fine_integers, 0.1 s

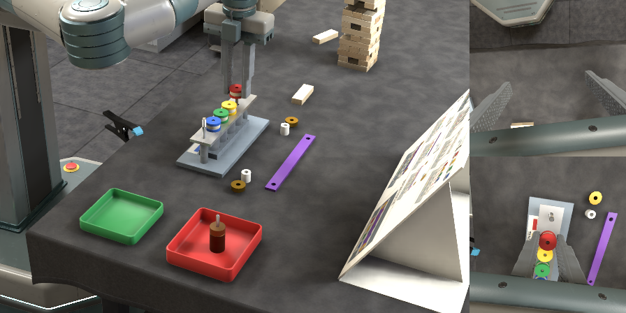R 565 -169 103, 0 0 -100, 100 -9 0, 29. L 455 147 151, 0 0 -100, 0 100 0, 128. Camera 1017 -1491 843, -27 79 -54, 94 34 2
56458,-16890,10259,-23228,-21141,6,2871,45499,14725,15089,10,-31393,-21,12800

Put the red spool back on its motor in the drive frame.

56471,-16950,9766,-23227,-21149,14,0,45492,14727,15094,11,-31403,-20,12800
